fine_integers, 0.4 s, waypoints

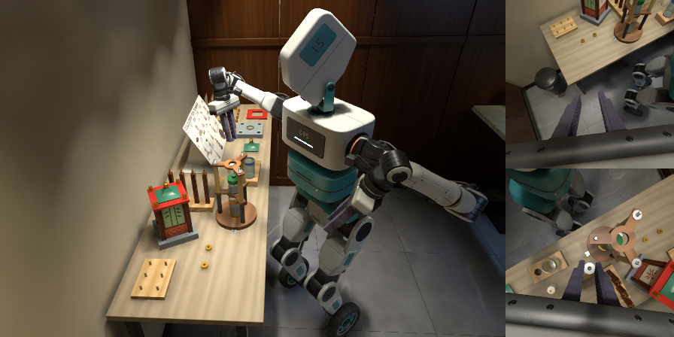R 287 -286 340, -4 20 -98, 98 22 0, 21. L 359 351 368, 25 -43 -87, -86 -50 0, 36. Base. Camera 951 837 1060, -47 -68 -56, -81 58 -3
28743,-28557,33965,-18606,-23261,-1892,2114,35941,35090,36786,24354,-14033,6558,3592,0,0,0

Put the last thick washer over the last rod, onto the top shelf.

28693,-28653,33955,-18611,-23264,-1927,926,35986,34944,36788,24360,-14044,6525,3592,-2,1,956
